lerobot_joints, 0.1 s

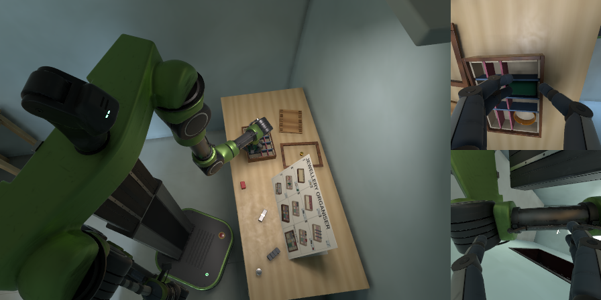R joints 7 -43 129 0 104 0, 66 -218 1421, -76 9 64, -63 8 -77, 126, tips 0 -75 146, 12 74 147, -12 74 147. L joints 63 1 78 -22 -103 -42, 210 541 877, 12 6 -99, -92 -36 -13, 42, tips 0 31 146, 12 -29 146, -12 -29 146. Torso joints 841. Base. Camera 374 -134 2184, -21 42 -88, 93 36 -4
{"right_j1.pos": 6.6, "right_j2.pos": -42.7, "right_j3.pos": 129.3, "right_j4.pos": 0.2, "right_j5.pos": 103.7, "right_j6.pos": -0.5, "right_grip.pos": 100, "right_thumb_x.pos": 0.0, "right_thumb_y.pos": -74.8, "right_thumb_z.pos": 145.6, "right_index_x.pos": 11.5, "right_index_y.pos": 73.6, "right_index_z.pos": 146.7, "right_middle_x.pos": -11.5, "right_middle_y.pos": 73.6, "right_middle_z.pos": 146.7, "left_j1.pos": 63.1, "left_j2.pos": 0.8, "left_j3.pos": 78.4, "left_j4.pos": -22.0, "left_j5.pos": -103.2, "left_j6.pos": -42.0, "left_grip.pos": 34, "left_thumb_x.pos": 0.0, "left_thumb_y.pos": 30.6, "left_thumb_z.pos": 145.7, "left_index_x.pos": 11.5, "left_index_y.pos": -28.9, "left_index_z.pos": 146.1, "left_middle_x.pos": -11.5, "left_middle_y.pos": -28.9, "left_middle_z.pos": 146.5, "t1.pos": 841.3, "forward.pos": 0.0, "left.pos": 0.0, "turn_left.pos": 0.0}

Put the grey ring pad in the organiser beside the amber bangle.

{"right_j1.pos": 6.6, "right_j2.pos": -42.8, "right_j3.pos": 129.3, "right_j4.pos": 0.2, "right_j5.pos": 103.7, "right_j6.pos": -0.4, "right_grip.pos": 100, "right_thumb_x.pos": 0.0, "right_thumb_y.pos": -74.8, "right_thumb_z.pos": 145.6, "right_index_x.pos": 11.5, "right_index_y.pos": 73.6, "right_index_z.pos": 146.8, "right_middle_x.pos": -11.5, "right_middle_y.pos": 73.6, "right_middle_z.pos": 146.8, "left_j1.pos": 53.4, "left_j2.pos": -5.7, "left_j3.pos": 85.5, "left_j4.pos": -6.1, "left_j5.pos": -109.7, "left_j6.pos": -11.5, "left_grip.pos": 33, "left_thumb_x.pos": 0.0, "left_thumb_y.pos": 30.5, "left_thumb_z.pos": 145.8, "left_index_x.pos": 11.5, "left_index_y.pos": -29.0, "left_index_z.pos": 146.1, "left_middle_x.pos": -11.5, "left_middle_y.pos": -28.4, "left_middle_z.pos": 146.3, "t1.pos": 841.3, "forward.pos": 0.2, "left.pos": 0.1, "turn_left.pos": 0.0}
